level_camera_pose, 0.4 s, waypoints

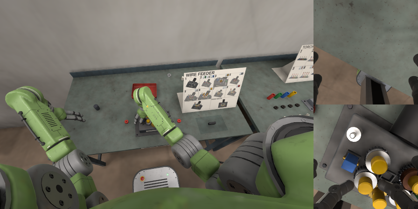R -65 729 347, 0 100 0, 80 0 61, 126, tips 18 -75 147, 18 72 147, -18 25 145, -18 -26 146. L -472 620 254, 0 100 0, 80 0 61, 126, tips 18 74 147, 18 -74 147, -18 -74 147, -18 74 147. Base. Head -8 58. Camera 825, 0 85 53, 100 0 0
R484682337500600500580500561126t500500500i500500500m500500500r500500500 L382655313500600500580500561126t500500500i500500500m500500500r500500500 B500500500 E500500

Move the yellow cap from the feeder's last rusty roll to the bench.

R484681337m500499502r500501500 L382655314 E499499
